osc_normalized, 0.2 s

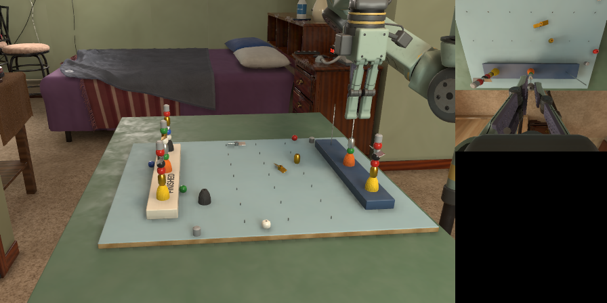R 472 45 144, 0 0 -100, 1 -100 0, 12. Base. Camera 774 783 355, -7 -93 -37, -100 8 0

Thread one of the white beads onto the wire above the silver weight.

[0.001, 0.001, -0.018, 0.000, 0.000, 0.000, 0.86, 0.000, 0.000, 0.000]
